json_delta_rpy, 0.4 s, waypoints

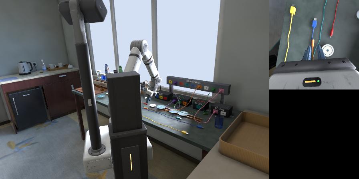R 484 -290 76, 25 27 -93, 75 -67 0, 21. Base. Camera -815 88 615, 93 -19 -30, -22 -97 -6

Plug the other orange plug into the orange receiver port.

{"arm": {"position": {"x": 2.4, "y": 10.8, "z": -11.4}, "rotation": {"roll": -0.2, "pitch": 0.7, "yaw": 1.7}}, "base": {"forward": -0.1, "left": 0.0, "turn_left": 0.0}}
